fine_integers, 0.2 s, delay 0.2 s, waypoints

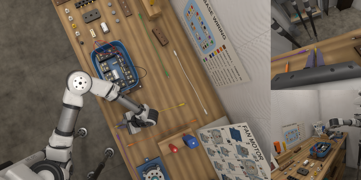R 493 -98 889, -60 44 -67, 59 81 0, 7. Base. Camera 621 -109 1943, 8 5 -100, 58 -82 0
49343,-9767,88901,-7229,-22112,-3189,742,0,0,0

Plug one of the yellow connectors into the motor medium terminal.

50977,-8613,97901,-7804,-24802,-2110,0,-10,-66,4
